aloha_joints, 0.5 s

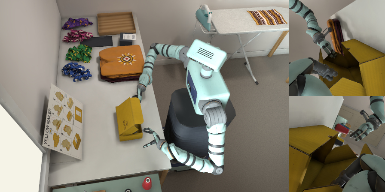R joints 46 58 -60 123 9 -22 -7, 481 -57 117, 88 26 -39, -24 97 10, 0, tips 13 22 104, 17 32 101, 4 33 102. L joints 0 41 5 130 100 -60 -82, 426 216 131, 83 -23 -51, 17 97 -16, 81, tips 13 10 103, 17 -86 105, 3 -87 105. Torso joints 230. Base. Camera 571 784 1368, -13 -58 -81, -99 16 4
[-0.005, 0.718, 0.088, 2.268, 1.743, -1.046, -1.437, 1.00, 0.013, 0.010, 0.103, 0.017, -0.086, 0.105, 0.003, -0.087, 0.105, 0.799, 1.017, -1.049, 2.153, 0.165, -0.386, -0.120, 0.00, 0.013, 0.022, 0.104, 0.017, 0.032, 0.101, 0.004, 0.033, 0.102, 0.230, 0.000, 0.000, 0.000]

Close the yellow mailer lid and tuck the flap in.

[0.318, 1.045, -0.016, 2.234, 1.782, -1.162, -0.510, 1.00, 0.012, 0.009, 0.104, 0.017, -0.087, 0.106, 0.003, -0.088, 0.105, 0.796, 1.014, -1.050, 2.148, 0.163, -0.380, -0.121, 0.00, 0.019, 0.048, 0.095, 0.014, 0.015, 0.089, 0.005, 0.027, 0.098, 0.231, 0.000, 0.000, 0.000]
